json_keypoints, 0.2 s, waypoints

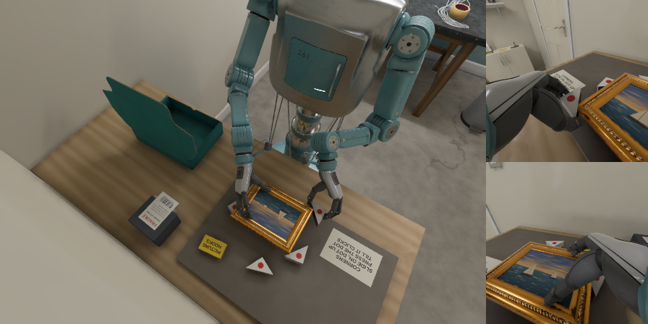R 588 74 92, 6 67 -74, 100 0 8, 96, tips 15 -12 123, 21 106 124, 4 106 125. L 491 246 72, 54 -9 -84, -24 -97 -5, 50, tips 15 -14 124, 21 -81 126, 4 -78 125. Base. Camera 908 236 922, -43 -30 -85, -56 83 -1
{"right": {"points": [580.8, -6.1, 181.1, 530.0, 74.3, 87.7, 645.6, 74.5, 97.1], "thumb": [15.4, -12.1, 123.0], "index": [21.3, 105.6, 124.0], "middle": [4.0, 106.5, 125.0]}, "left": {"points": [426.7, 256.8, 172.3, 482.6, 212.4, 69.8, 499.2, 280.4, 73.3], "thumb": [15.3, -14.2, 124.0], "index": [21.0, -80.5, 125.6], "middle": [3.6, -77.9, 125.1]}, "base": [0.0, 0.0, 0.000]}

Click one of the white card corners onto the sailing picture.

{"right": {"points": [581.3, -6.6, 176.8, 529.8, 73.3, 83.4, 645.5, 73.5, 91.8], "thumb": [12.4, -11.3, 123.0], "index": [21.2, 105.6, 123.9], "middle": [1.9, 107.1, 125.1]}, "left": {"points": [429.1, 249.4, 172.4, 486.7, 212.0, 70.1, 499.8, 265.9, 72.9], "thumb": [15.2, -18.2, 124.5], "index": [20.9, -76.6, 125.5], "middle": [3.6, -77.7, 125.1]}}
